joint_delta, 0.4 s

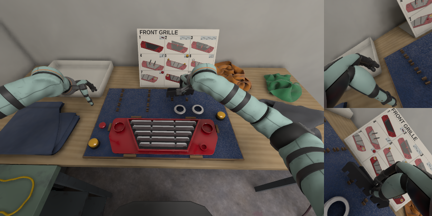R joints 61 37 -42 97 56 -89 72, 614 -98 112, 14 2 -99, 97 20 14, 2, tips 13 31 104, 18 46 105, 4 45 105. L joints 54 75 -46 103 75 -65 79, 580 312 108, 4 -22 -98, -98 -18 0, 74, tips 12 4 105, 18 -82 106, 3 -82 105. Torso joints 205. Base. Head 0 41. Camera 167 1 539, 62 0 -78, 0 -100 0

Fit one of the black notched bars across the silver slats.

R468556505571585597317498t500510496i499495498m500496498 L500500500500500500500501t500500500i500500500m500500500
